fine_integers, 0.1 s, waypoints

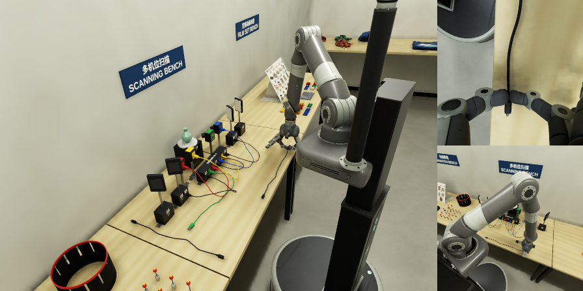R 413 -257 25, 2 1 -100, 96 29 2, 0, tips 0 -14 158, 30 121 161, 0 8 160, -30 119 162. Base. Camera -272 1027 956, 60 -60 -52, -74 -67 -8
41347,-25720,2508,18637,25200,274,0,0,-1442,15793,3034,12077,16057,0,832,16028,-3034,11857,16244,0,0,0

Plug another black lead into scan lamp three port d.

40384,-26021,5687,16537,26513,397,0,0,-1233,15683,3034,12061,16100,0,366,15749,-3034,12055,16109,63,0,7
